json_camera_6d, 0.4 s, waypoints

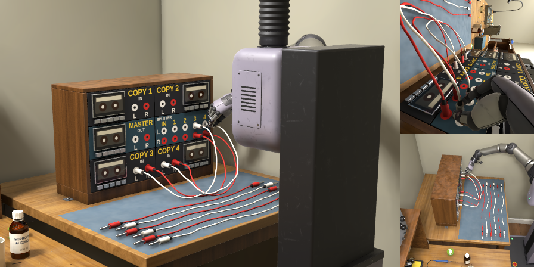R 40 -32 2004, -46 65 61, -72 13 -68, 6, tips 14 26 105, 13 51 106, 6 38 53, -9 37 46. Base. Camera 1334, 0 -98 -19
{"arm": {"position": [0.040, -0.032, 2.004], "rotation": [0.519, 0.749, -0.412, -0.723, 0.127, -0.679], "gripper": 0.006, "thumb": [0.014, 0.026, 0.105], "index": [0.013, 0.051, 0.106], "middle": [0.006, 0.038, 0.053], "ring": [-0.009, 0.037, 0.046]}, "base": [0.000, 0.000, 0.000]}

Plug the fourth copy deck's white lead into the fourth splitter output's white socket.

{"arm": {"position": [0.050, -0.028, 1.992], "rotation": [0.519, 0.749, -0.411, -0.723, 0.128, -0.679], "gripper": 0.009, "thumb": [0.014, 0.024, 0.105], "index": [0.012, 0.055, 0.106], "middle": [0.006, 0.037, 0.055], "ring": [-0.009, 0.036, 0.049]}, "base": [0.000, 0.000, 0.000]}
